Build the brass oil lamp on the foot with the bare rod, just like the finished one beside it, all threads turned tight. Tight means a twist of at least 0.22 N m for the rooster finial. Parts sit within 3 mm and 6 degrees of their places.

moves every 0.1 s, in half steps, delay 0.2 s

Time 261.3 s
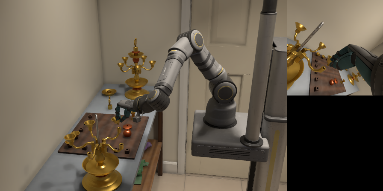C525 R474657530466590527430457558000t512534604i520545606m506546605e544593567

R512510497499502527500
R512510497500500524500
R510510498500500520500
R504508500t503512496i499494498m501495498
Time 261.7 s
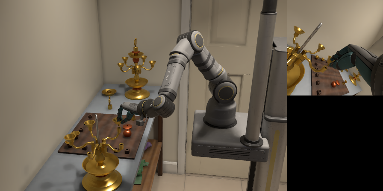C525 R475659529454585526438448559000t512533605i520545606m504546605e544593565

R503508501
R501506502499500503500m500494497
R501508502t502512496
R499508503
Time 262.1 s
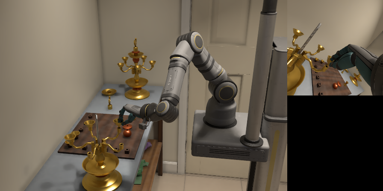C525 R476660528449582526441445558000t513533605i521545606m505546605e543594563

R499510503
R499512503
R499514503
R501514502
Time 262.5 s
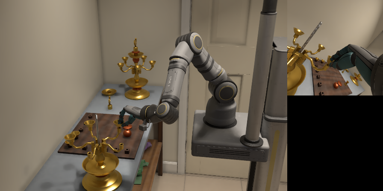C525 R476662528449582526441445559000t513533605i521545606m505546605e542595563

R501510502
R500506500
hold
hold
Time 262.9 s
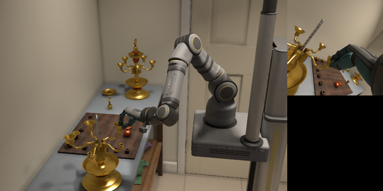C525 R476664528449582526441444559000t513533605i521545606m505546605e541595563

hold
hold
R487498515
R472498526500498500500
R455498536
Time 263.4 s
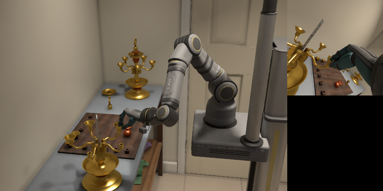C525 R476664528449582526441445559000t513533605i521545606m505546605e541596562

R445500538
R437500535500496500500
R434500530e480512518
R431498522
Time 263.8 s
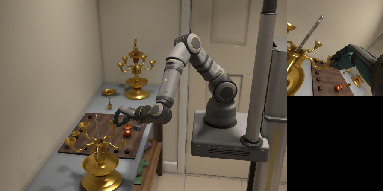C525 R468664533449582526440445558000t513533605i521545606m505546605e540596565

R430500514
R428500506500498500500
R428500497500496500500
R435500492t501512495
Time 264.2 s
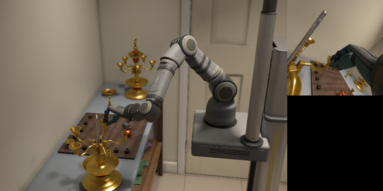C525 R457664536449582525439445557000t513533605i521545606m505546605e536599567

R445498490499496503500t501509497i499495498m500496498
R464498492t500503499i500498499m500498499
Rt500499500i500501500m500501500
Ri500502500m500501500
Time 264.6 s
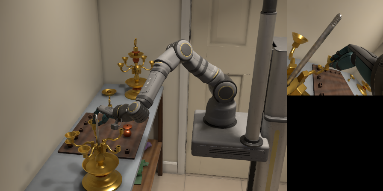C525 R448664534448582524439444556001t512532605i521545606m505547605e532603565

Rt501498500i500502500m500502500
R499500503500500500500t501498500i500503500m500502500
Rt501495500i499507500m500506500
Ri499506500m500504500
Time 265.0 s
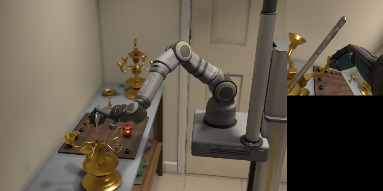C525 R447664534447582524439444556005t512530605i521547606m505548605e532603565

Ri500503500m500502500
Rt500499500
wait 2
R508482499
R514464498
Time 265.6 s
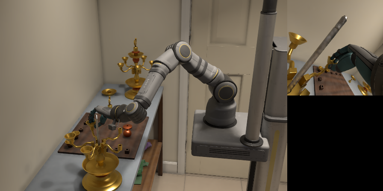C525 R447664534448582524439444556014t513526605i521553606m505552605e532603565

R520440495i499500499
R520428500
R513438518500496496500
R502458543499494494500
